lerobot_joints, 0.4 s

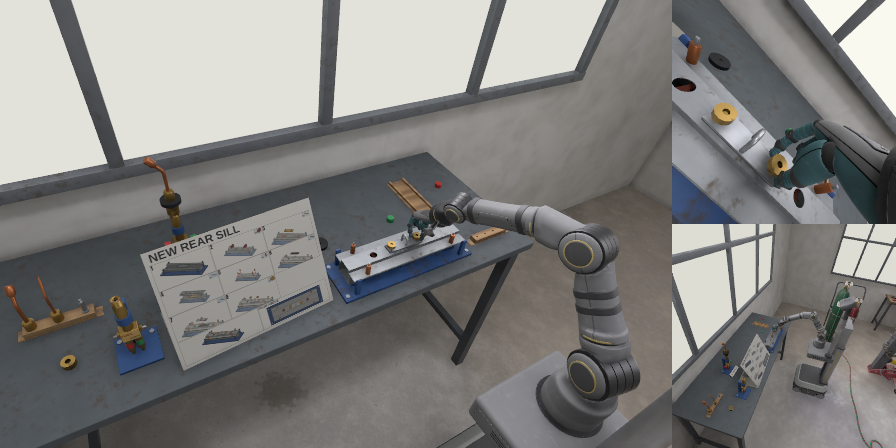R joints 10 31 20 86 -26 29 23, 619 47 96, 0 0 -100, 100 -2 0, 4, tips 1 28 105, 25 51 106, 6 38 59. Torso joints 456. Base. Camera -41 746 960, 63 -39 -67, -48 -88 7
{"j1.pos": 10.2, "j2.pos": 31.0, "j3.pos": 19.6, "j4.pos": 86.0, "j5.pos": -26.3, "j6.pos": 29.2, "j7.pos": 23.4, "grip.pos": 5, "thumb_x.pos": 1.3, "thumb_y.pos": 27.9, "thumb_z.pos": 105.0, "index_x.pos": 24.9, "index_y.pos": 51.0, "index_z.pos": 105.5, "middle_x.pos": 5.5, "middle_y.pos": 37.7, "middle_z.pos": 58.8, "t1.pos": 455.6, "forward.pos": 0.0, "left.pos": 0.0, "turn_left.pos": 0.0}

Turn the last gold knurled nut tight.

{"j1.pos": 10.2, "j2.pos": 31.0, "j3.pos": 19.6, "j4.pos": 86.0, "j5.pos": -26.3, "j6.pos": 29.1, "j7.pos": 23.5, "grip.pos": 0, "thumb_x.pos": 11.9, "thumb_y.pos": 34.3, "thumb_z.pos": 102.9, "index_x.pos": 17.5, "index_y.pos": 45.5, "index_z.pos": 102.7, "middle_x.pos": 5.5, "middle_y.pos": 37.7, "middle_z.pos": 58.0, "t1.pos": 455.6, "forward.pos": 0.0, "left.pos": 0.0, "turn_left.pos": 0.0}
